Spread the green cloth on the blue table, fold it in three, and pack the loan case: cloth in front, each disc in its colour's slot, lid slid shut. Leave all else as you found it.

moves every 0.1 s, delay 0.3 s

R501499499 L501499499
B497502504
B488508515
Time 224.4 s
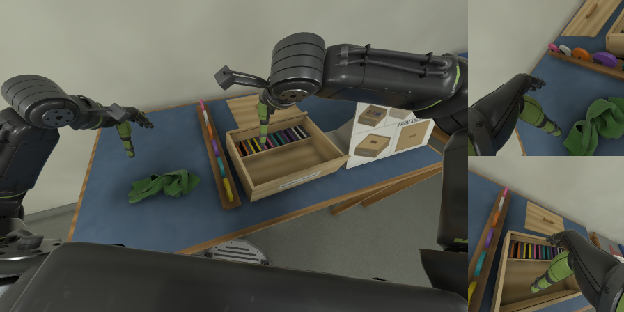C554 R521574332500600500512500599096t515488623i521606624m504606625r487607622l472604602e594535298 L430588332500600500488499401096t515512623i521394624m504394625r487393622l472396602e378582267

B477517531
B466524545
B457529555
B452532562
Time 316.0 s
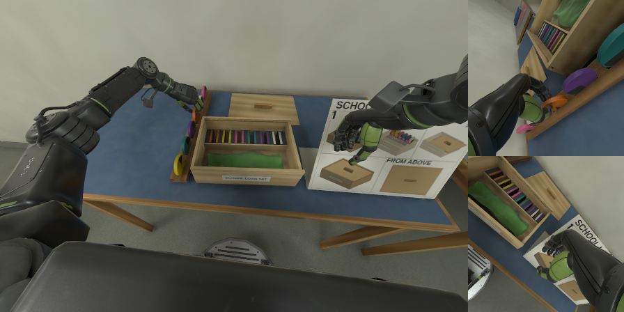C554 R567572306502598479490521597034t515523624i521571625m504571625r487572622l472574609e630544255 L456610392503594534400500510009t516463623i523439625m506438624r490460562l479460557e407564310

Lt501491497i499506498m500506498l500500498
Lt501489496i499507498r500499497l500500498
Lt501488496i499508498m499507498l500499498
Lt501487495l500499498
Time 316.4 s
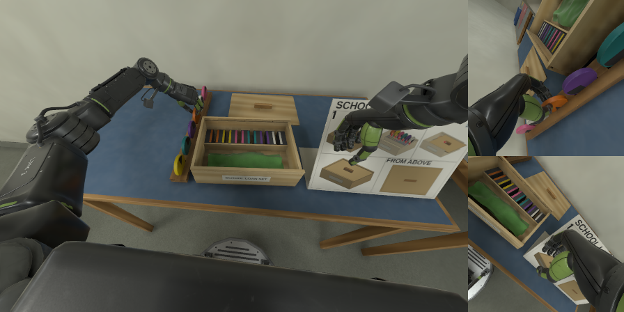C554 R567572306502598479490521597034t515523624i521571625m504571625r487572622l472574609e630544255 L456610392503594534400500510008t516462623i524440625m506439624r491460559l479460554e407564310

Lt501486495i498509497m499508497r499499498
L499498499t501485494l500499499
L499494499
L500488499
L501477498499500500500r500499499
L502467496498500500500e501482504
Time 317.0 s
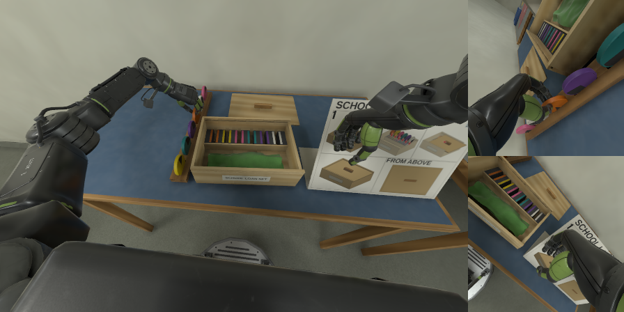C554 R567572306502598479490521597034t515523624i521571625m504571625r487572622l472574609e630544255 L456609392503594534400500510007t515462623i523440625m506440624r490458556l478458551e407564310

L505457493497500500500e500477502
L509453489495499500500
L515459480492499501500
L522469472490499500500
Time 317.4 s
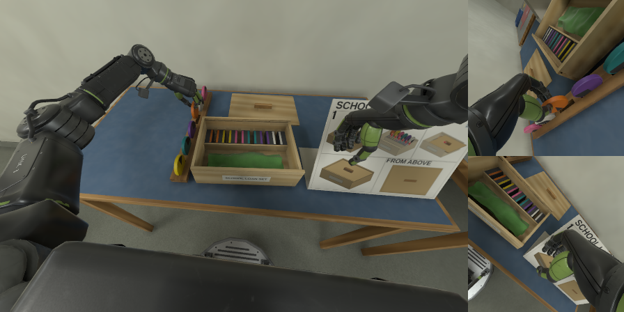C554 R567572306502598479490521597034t515523624i521571625m504571625r487572622l472574609e631544255 L457594390503595531400500509007t516462623i523440625m506440624r490457556l478458551e407557311

L530483463488498500500
L535494456486498500500
L533503457486499500500e499502499
L528510463488499500500e500504500
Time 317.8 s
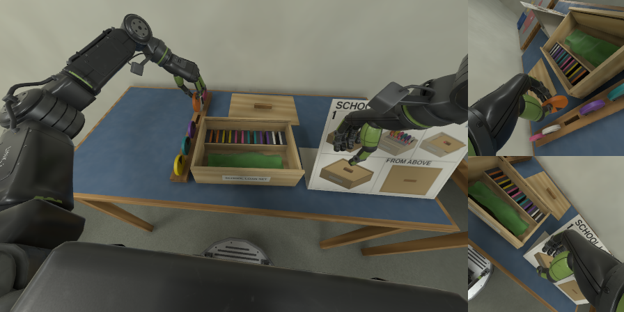C554 R567573306502598479490521597034t515523624i521571625m504571625r487572622l472574609e630544255 L466583379502598518400501507007t516462623i523440625m506440624r490457556l478458551e406552311

L519520476492499499500e499508499
L510527487495499499500
L503522494
L500516497
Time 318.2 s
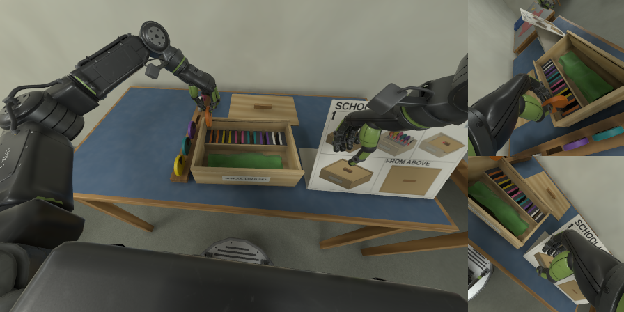C554 R567573306502598479490521597034t515523624i521571625m504571625r487572622l472574609e630545255 L479590363502600500400502504007t516462623i523440625m506440624r490457556l478458551e406554311

L499508499
hold
hold
hold
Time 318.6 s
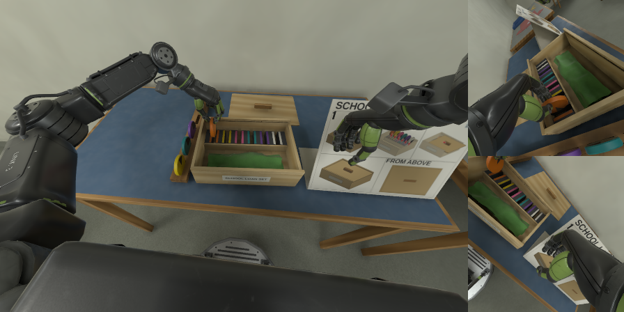C554 R567573306502598479490521597034t515523624i521571625m504571625r487572622l472574609e630545255 L480596362503600499400503504007t516462623i523440625m506440624r490457556l478458551e405557310

hold
L500502501501500500500
L500506502501501501500
L500512503501501501500
L500517504502500501500
L500522504
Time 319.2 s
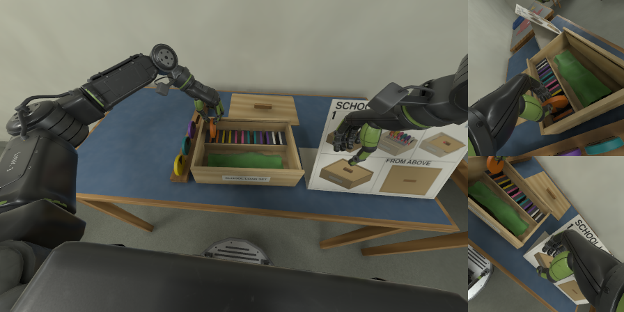C554 R567573306502598479490521597034t515523624i521571625m504571625r487572622l472574609e630545255 L480597362502600500400502504007t516462623i523440625m506440624r490457556l478458551e406558311

L500523503
L500518502
L500511501
L500505500
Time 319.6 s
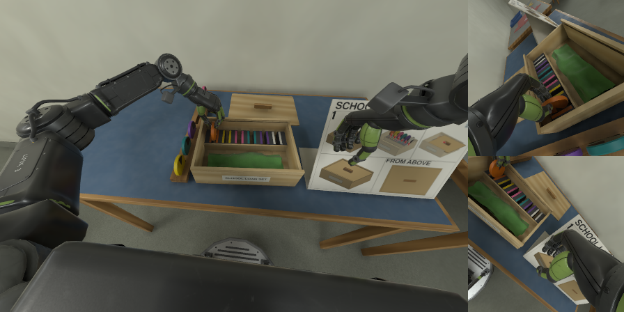C554 R567573306502598479490521597034t515523624i521571625m504571625r487572622l472574609e630545255 L480606364501600502400501505007t515462623i523440625m506440624r490457556l478458551e407562311

hold
hold
hold
L500501499t500493498i500504499m500504499
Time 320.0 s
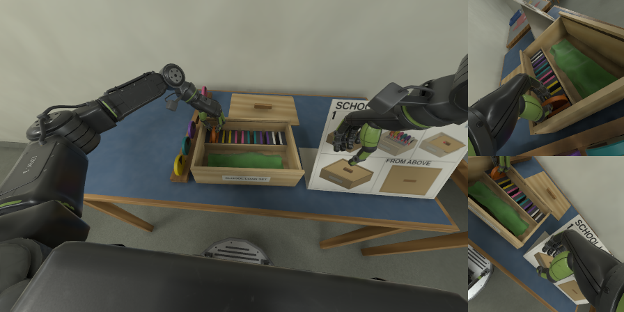C554 R567573306502598479490521597034t515523624i521571625m504571625r487572622l472574609e630545255 L480610365501600502400501505007t515462623i523440625m506440624r490457556l478458551e408564311

L501501499t499500500i500500501m500501500
Lt500502500i500498500m500498500
L500500499
hold
L500497499i499500500
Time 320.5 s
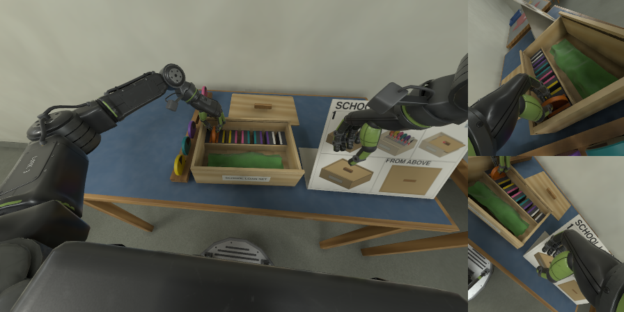C554 R567573306502598479490521597034t515523624i521571625m504571625r487572622l472574609e630545255 L480610365501600502400501505010t515465623i523440625m506440625r490457556l478458551e408564311

L500493499i500501500
L500486498t500499500m500501500
L500476498500501500500t500498500e500487502
L499468496t500501500i500499500m500500501r500501501l500501501e499483502
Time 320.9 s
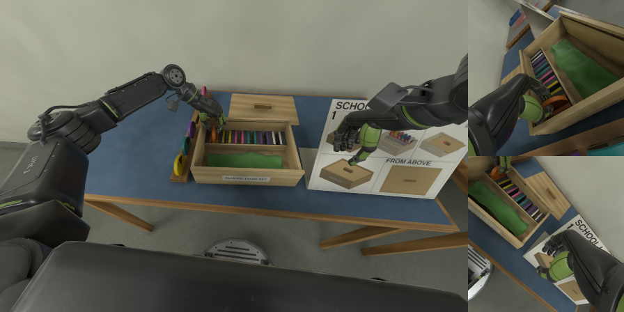C554 R567573306502598479490521597034t515523624i521571625m504571625r487572622l472574609e630545255 L480610365501600502400501505012t515465623i523439625m506438624r490457556l478458551e408563311

L492465488t500503501m500499501r500503503l500500503e490482497
L482469478500501501500t500505501i500497500m500497500r500502506l501502505e480488489
L471477467t500505501r500501504l500501503e468491479
Re500499500 L463485459499501500500t500505501i501496501m501496500r500500503l501502504
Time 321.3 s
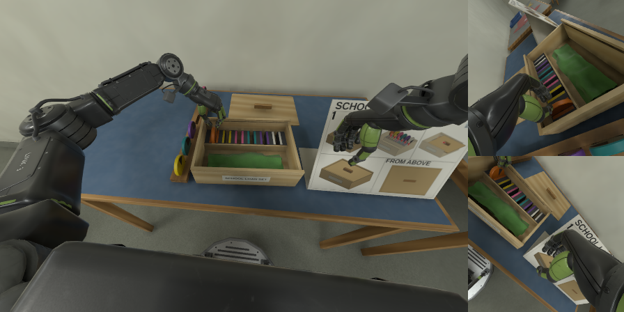C554 R567573306502598479490521597034t515523624i521571625m504571625r487572622l472574609e630545254 L479597363501600502400501506012t515465623i523439625m506438625r490459557l478459552e405557310

L459495455499502500500t500504501r500500502
L460500455499502500500t500504500i500497500m500497500r500500502l501501503
L463508456498501501500i500498500m500498500r500500502
L467509460499501501500r500500502
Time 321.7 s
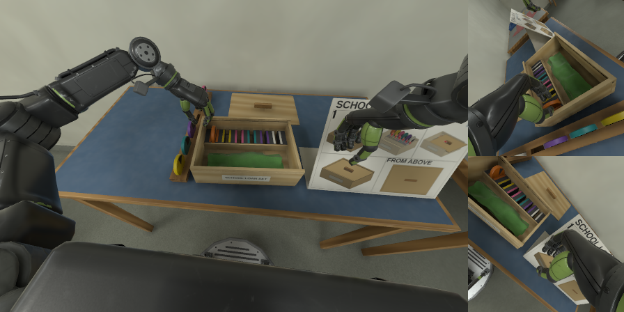C554 R567572306502598479490521597034t515523624i521571625m504571625r487572622l472574609e631544255 L467590349500600502400500507020t515471624i523435625m506435625r490460562l478461557e389554298

L475508469r500500502l500500501
L484506479499501500500r500500502
L493503490
hold
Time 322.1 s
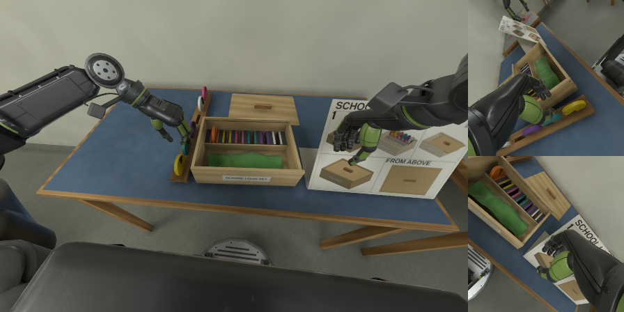C554 R567573306502598479491521597034t515523624i521571625m504571625r487572622l472574609e631544255 L452594332500600501400500509026t515474624i524433625m506433625r490460565l479461559e377554281

hold
hold
L502508499i500501500
L503518499t500496499i500503499m500502499r500500499l500500499
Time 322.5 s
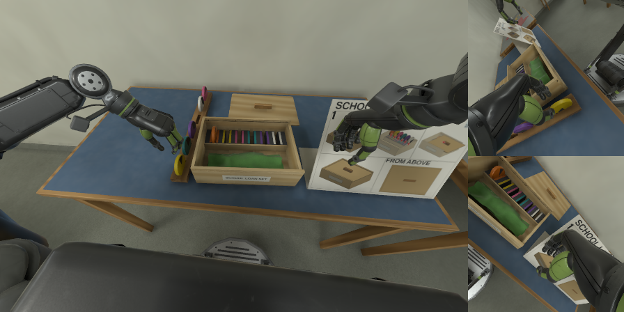C554 R567573306502598479491521597034t515523624i521571625m504571625r487572622l472574609e631544255 L449595328500600501400500510026t515474624i524433625m506433625r490460566l479461560e375554278

L504528499499500500500t500497500i500503500m500504500r500499500l501500500
L504532500t500495499i500503499m500502499r500500499l500500499
L503527500500499500500t501489498i499505499m500505499r500500498l500499498
L502517499t500499500i500501500m500501500r500500501l500499500
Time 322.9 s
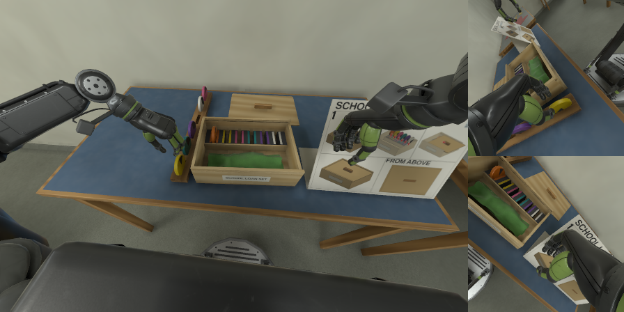C554 R567573306502598479490521597034t515523624i521571625m504571625r487572622l472574609e631544255 L450602328500600500400500510021t515471624i524435625m506434624r490460566l479461559e376556279

Lt501495499i500503500m500503500r500500499l500500499
L500501499t500503501i500499501m500499501r500500501l500500501
Lt499504501i500498500m500499501r500500501
Lt499501502i500503501m500503501
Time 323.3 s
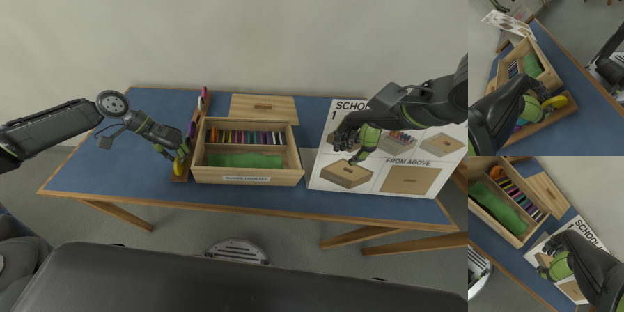C554 R567573306502598479490521597034t515523624i521571625m504571625r487572622l472574609e631544255 L451611328500600499400500509013t516466623i523438625m506437624r490460565l479460559e376559279

R500499499 Lt500498501
Lt500496500i500505500m500505500
Lt500495500i500507500m500505500
Lt500499500i500502500m500505500
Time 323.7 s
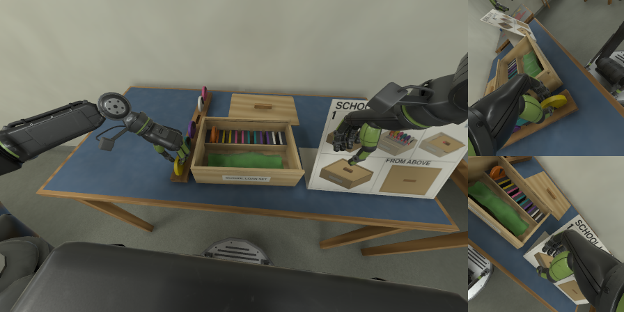C554 R567573306502598479490521597034t515523624i521571625m504571625r487572622l472574609e631544255 L451611328500600500400500509014t515468624i524439626m506439625r490460566l478461559e376559279

Lt501493497i499504498m500503498r500500499
Lt502484494i499506496m499505496r500500497l501500498
Lt502478492i498509496m499507496
Lt502480493m499508496r500500497l501499497
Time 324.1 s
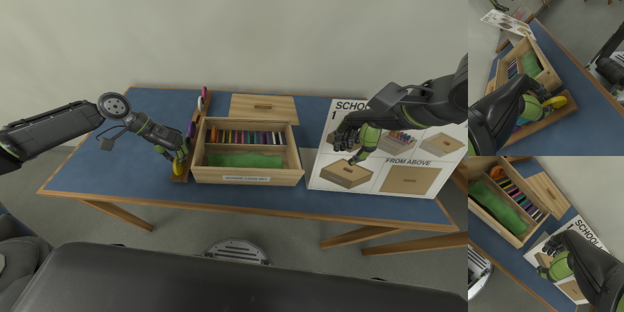C554 R567573306502598479490521597034t515523624i521571625m504571625r487572622l472574609e631544255 L451611328500600500400500509009t515467625i524443626m507443626r490460566l478461559e376559279

Lr500500497
Lt502482493i498510496r500500497l500500498
Lr500500497l500500498
hold
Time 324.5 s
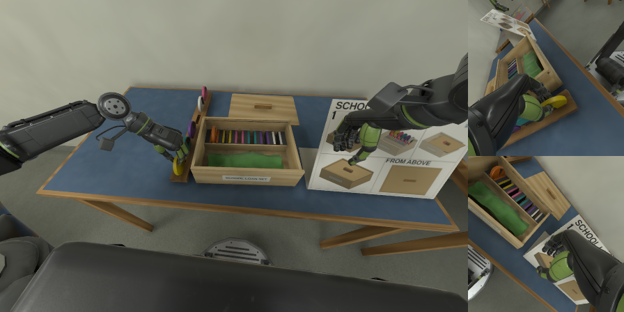C554 R567573306502598479490521597034t515523624i521571625m504571625r487572622l472574609e631544255 L451611328500600500400500509007t515464624i523442625m506442625r490460563l479460556e376559279

L500496499r500499497l500499498
L500492499
L500483499
L502472500r500499498l500499498
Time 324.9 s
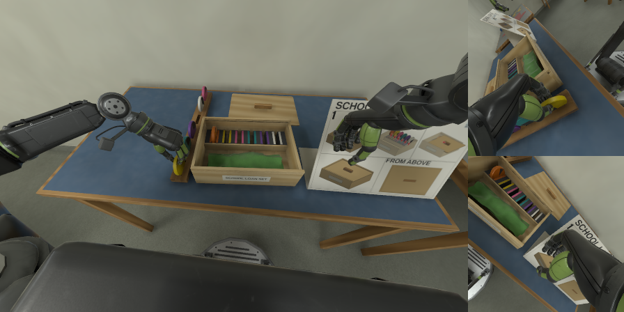C554 R567573306502598479490521597034t515523624i521571625m504571625r487572622l472574609e631544255 L451611328500600500400500509007t515464624i523442625m506442625r490460559l479459554e376559279

L505461503
L508453506e505488512
L515455511r499499499e511486521
L525465518500499500500e519492530
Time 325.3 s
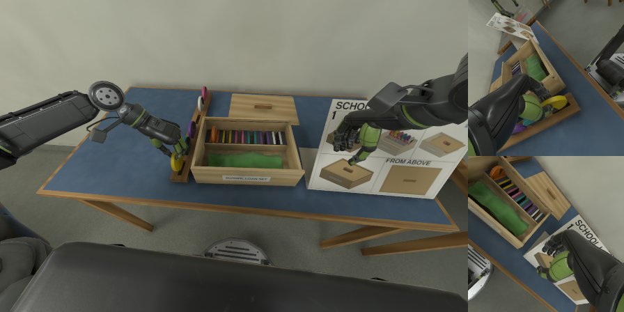C554 R567573306502598479491521597034t515523624i521571625m504571625r487572622l472574609e631544255 L452597329500600500400500509007t515464624i523442625m506442625r490459556l478458551e377556280

L535478526e528496539
L544491534500498500500e535496543
L550499538500498500500e543499544
L552501539501498500500e547501541
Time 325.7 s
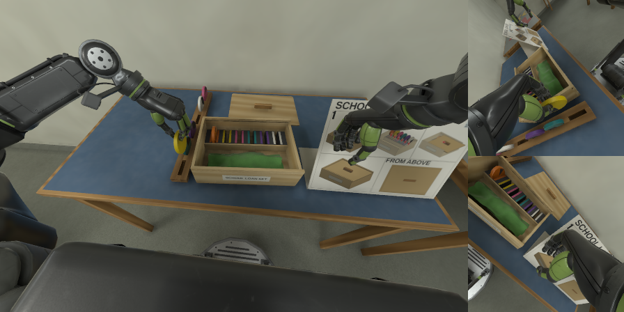C554 R567573306502598479490521597034t515523624i521571625m504571625r487572622l472574609e631544255 L462584337500600500400500508007t515464624i523442625m506442625r490458556l478458551e385553293

L549503536e546499534
L544508532501499499500
L533515525501498499500
L520525515
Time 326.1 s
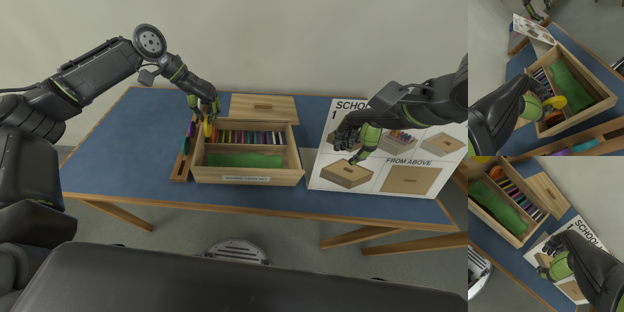C554 R567572306502598479490521597034t515523624i521571625m504571625r487572622l472574609e630544255 L483585353499600499400499505007t515464624i523442625m506442625r490458556l478458551e404551310

L508526507
L502522502
L499513500
hold
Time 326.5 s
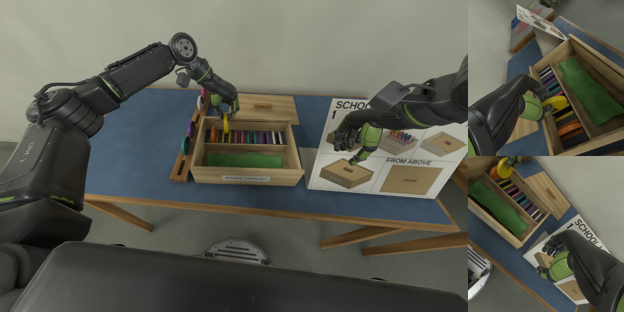C554 R567572306502598479490521597034t515523624i521571625m504571625r487572622l472574609e630544255 L494595361500600500400500504007t515464624i523442625m506442625r490458556l478458551e415555315

L499500499
hold
hold
L498502500501500501500
L498507501
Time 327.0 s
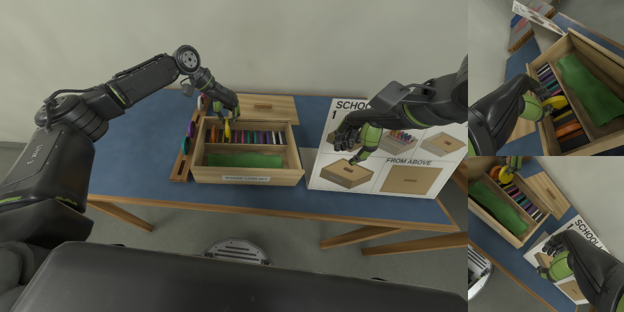C554 R567572306502598479490521597034t515523624i521571625m504571625r487572622l472574609e630544255 L494597361500600500400500504007t515464624i523442625m506442625r490458556l478458551e414557315

L498513503501501501500
L498518504502501502500
L498521503e502506500
L499522502e502506500
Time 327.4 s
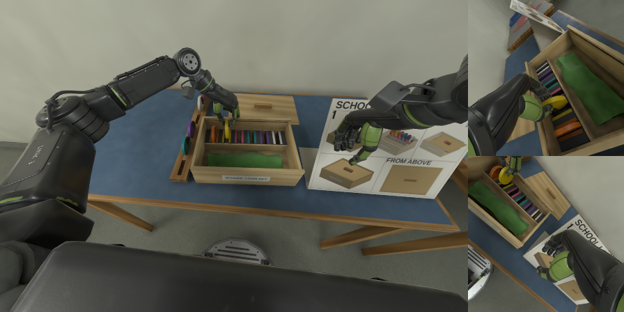C554 R567572306502598479490521597034t515523624i521571625m504571625r487572622l472574609e630544255 L493601362498600501400498504007t515464624i523442625m506442625r490458556l478458551e415559315

L500518502e504507501
L500513501
hold
L499502499
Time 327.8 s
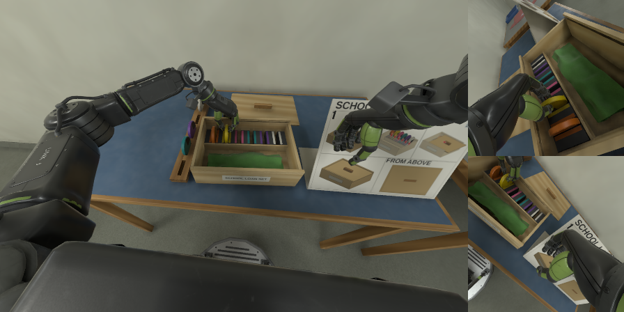C554 R567572306502598479490521597034t515523624i521571625m504571625r487572622l472574609e630544255 L493610364497600502400497505007t515464624i523442625m506442625r490458556l478458551e416562315

hold
hold
L499499500
Lt501482494i499510497m500509496r500499500
hold
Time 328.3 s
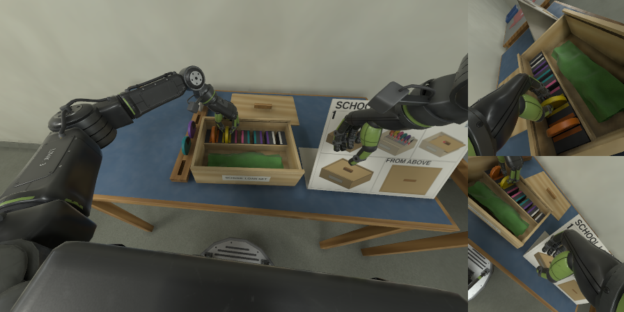C554 R567572306502598479490521597034t515523624i521571625m504571625r487572622l472574609e630544255 L493611364497600503400497505007t515464624i523442625m506442625r490458556l478458551e416562315

hold
L499499499
hold
hold
hold
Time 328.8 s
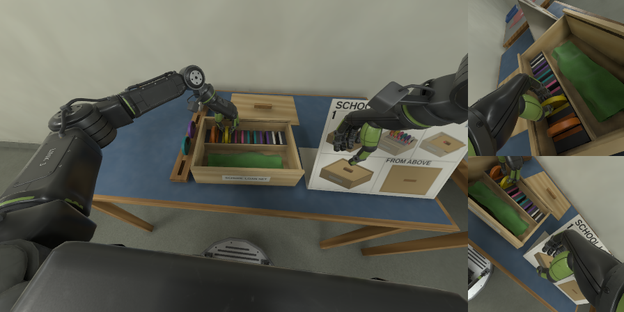C554 R567572306502598479490521597034t515523624i521571625m504571625r487572622l472574609e630544255 L493611364497600503400497505007t515464624i524443626m506442625r490457556l478458551e416562315

hold
L500500499t500491497i499505498m500504498
L499502499t501500500i500501500m500501500
Lt500502500i500498500m500498500
L499502499t500504500i500496500m500496500
Lt500505500i500493500m500494500r500501502l500501501
Lr500503503l501502505
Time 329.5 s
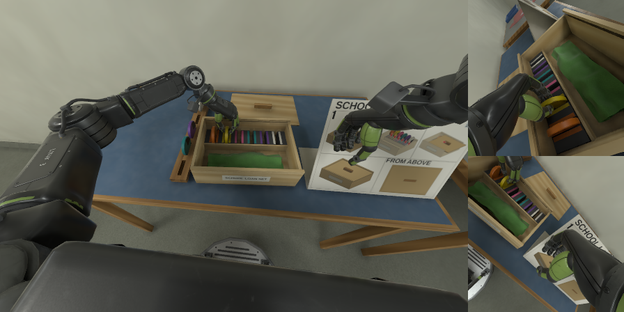C554 R567572306502598479490521597034t515523624i521571625m504571625r487572622l472574609e630544255 L493612364497600503400497505010t515466624i524442626m507442625r490457556l478458551e416563315

Lt500502500i500497500r500502506l500501503
Lr500501504l501501505
Ll500501504
Lr500500502
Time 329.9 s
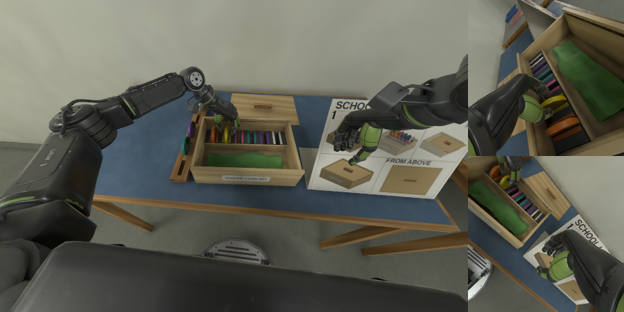C554 R567572306502598479490521597034t515523624i521571625m504571625r487572622l472574609e630544255 L493612364497600503400497505020t515471624i524435626m507436625r490460561l478460555e416563315

L499498499r500500502l500501502
Lr500500502
L499496499r500500502l501500501
L499492499r500500502
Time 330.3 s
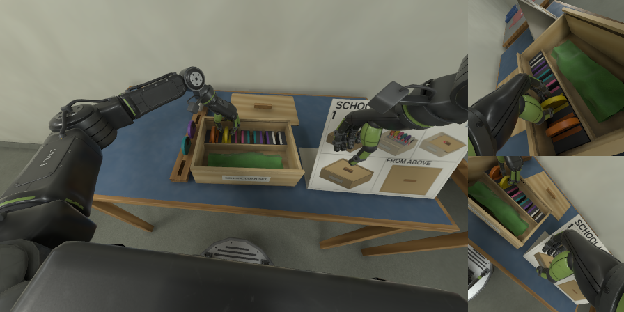C554 R567572306502598479490521597034t515523624i521571625m504571625r487572622l472574609e630544255 L493612364497600503400497505020t515471624i524435626m507436625r490460563l478461558e416563315

L500483499r500500502
L500474499
L494468497500501500500
L485467494499501500500
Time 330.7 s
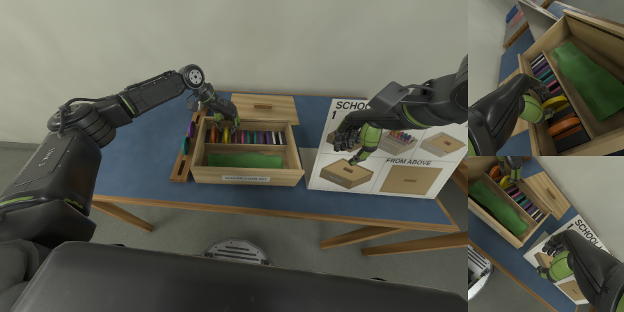C554 R567572306502598479490521597034t515523624i521571625m504571625r487572622l472574609e630544255 L493607364497600503400497505020t515471624i524435626m507436625r490460566l479461559e416561315

L473471491499501499500
L460479487499501499500e469489485
L451486484499502499500t500502500i500498500m500498500
L448494482
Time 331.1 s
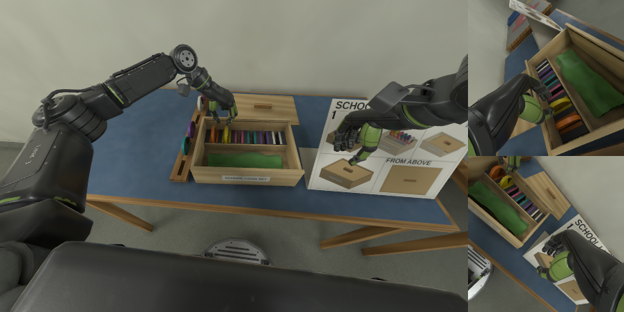C554 R567572306502598479490521597034t515523624i521571625m504571625r487572622l472574609e630544255 L485594361498600502400498506020t515471624i524435626m507436625r490460566l479461559e411556314

L449500482499501500500t500503500i500498500m500497500
L452505484499501499500
L461507486498502499500t500501500
L473505490
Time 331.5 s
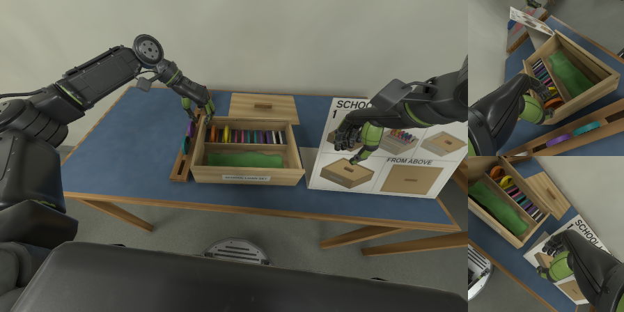C554 R567572306502598479490521597034t515523624i521571625m504571625r487572622l472574609e631544255 L463592354499600501400499508025t515473624i524433626m507433625r490460566l479461559e395554303

L485503494
L494500497
L499499499
hold
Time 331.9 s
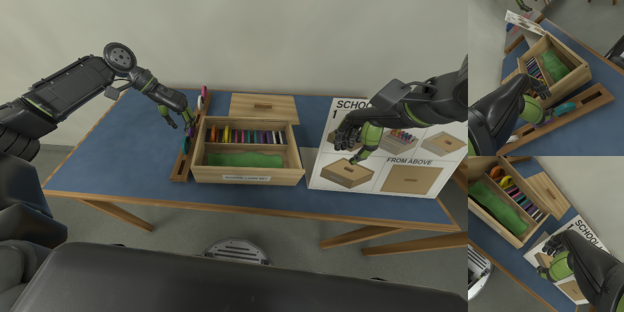C554 R567572306502598479490521597034t515523624i521571625m504571625r487572622l472574609e631544255 L453594351500600499400500509026t515474624i524433626m507432625r490460566l479461559e388556296

hold
L500508499t500499500i500501500m500501500
L499518499501500500500t500496500i500503500m500504500e498503497
L499528499t501495499i499503499m500502499
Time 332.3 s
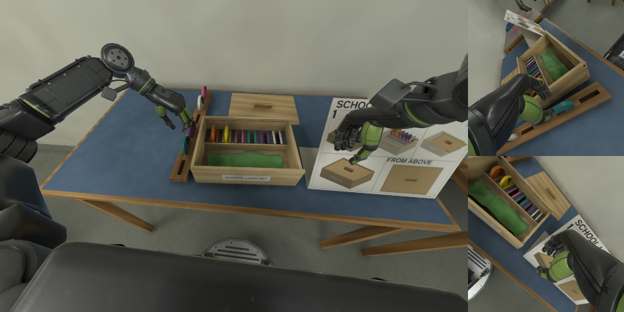C554 R567572306502598479490521597034t515523624i521571625m504571625r487572622l472574609e630544255 L453594351500600499400500509026t515474624i524433626m507432625r490460566l479461559e387556296

L499533499t500498500i500502500m500503500
L499527499t500494499i499504499m500503499r500500499l500500499
L499516499t500502500i500499500m500499500r500500501l500500501
L500507499t500494499i500503499m500503499r500500499l500500499
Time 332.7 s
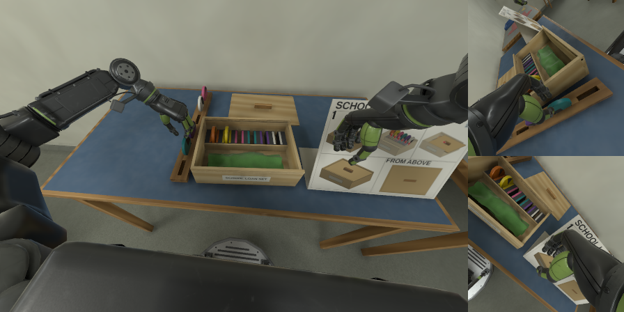C554 R567572306502598479490521597034t515523624i521571625m504571625r487572622l472574609e631544255 L453606351500600500400500509019t515470624i523436625m507435625r490460566l479461559e387560295

Lt500502501i501498501m500499501r500500501l500500501
hold
Lt500498501i500503501m500503501
Lt500496500i500506500m500505500
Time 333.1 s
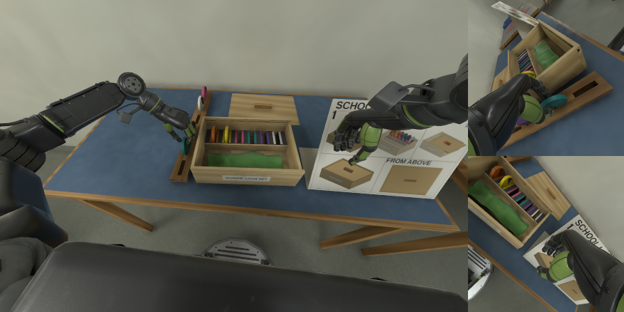C554 R567572306502598479490521597034t515523624i521571625m504571625r487572622l472574609e631544255 L452611351500600500400500509016t515468624i524437625m507437625r490460566l478461560e387562294

Lt500495500i500507500m500505500
Lt500495500i500507500m500506500
Lt500500499i500501500m500506500
Lt500494498i499504498m499502499r500500499l501500499
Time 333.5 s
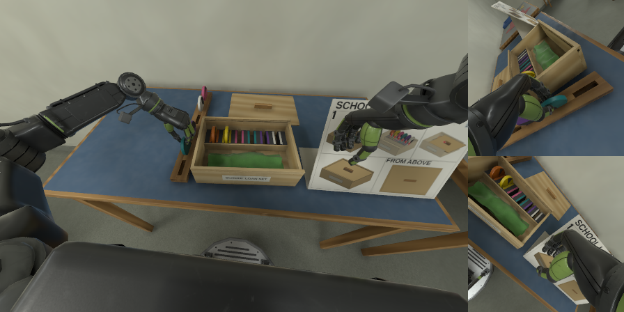C554 R567572306502598479491521597034t515523624i521571625m504571625r487572622l472574609e631544255 L452611351500600500400500509010t515466625i524441626m507441626r490460567l478461560e387562294

Lt501486495i498507497m499504497r500500497l501500497
Lt502478492i498510496m499506495
Lt503478492i498510496m500508496r500500497l501500497
Li498511496r500500497l501500497
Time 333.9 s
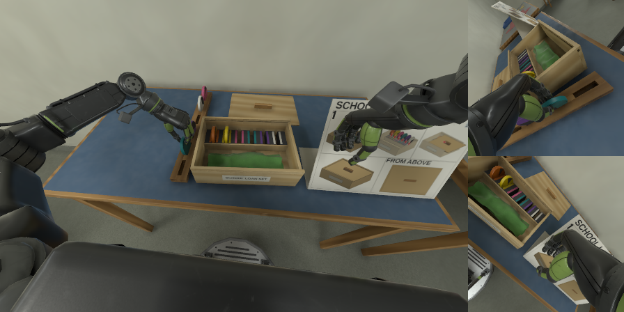C554 R567572306502598479490521597034t515523624i521571625m504571625r487572622l472574609e631544255 L452611351500600500400500509008t515466624i524443626m506443625r490460565l479461558e387562294

Lt502480493r500500497
Lr500500497l500500498
Lm499509496r500500497l500500498
L500498499
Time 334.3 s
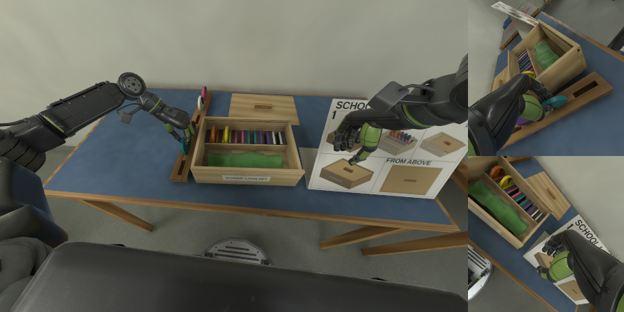C554 R567572306502598479490521597034t515523624i521571625m504571625r487572622l472574609e631544255 L452611351500600500400500509007t515464624i525443626m507442625r490460561l479461555e387562294

L500494499r500499498l500499498
L500488499
L501477499
L503466499r499499499l500499499
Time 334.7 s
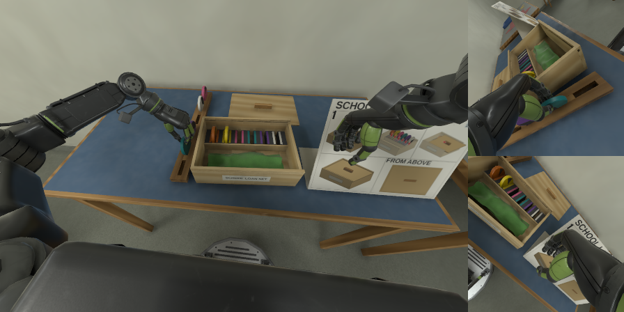C554 R567572306502598479490521597034t515523624i521571625m504571625r487572622l472574609e631544255 L452609351500600500400500509007t515464624i525443626m507442625r490460558l479460553e387562294

L508456500e504483507
L514453501
L525459502500499501500t503480493r500499499l500499499
L536470504
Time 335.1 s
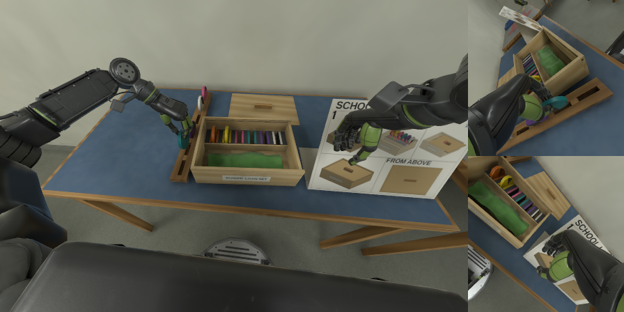C554 R567572306502598479490521597034t515523624i521571625m504571625r487572622l472574609e631544255 L454597351500600500400500509007t515464624i525443626m507442625r490459557l478459552e388557296

L549484506500499500500
L558495508500498499500r500499499e534496527
L563500508e538494527
L564501508500498500500
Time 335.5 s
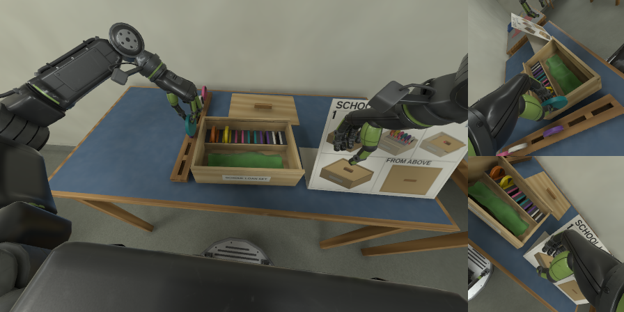C554 R567572306502598479490521597034t515523624i521571625m504571625r487572622l472574609e631544255 L469584353499600500400499508007t515464624i525443626m507442625r490458556l478458551e397552305

L565502507
L563502508
L557506507501499499500
L548511506501498499500
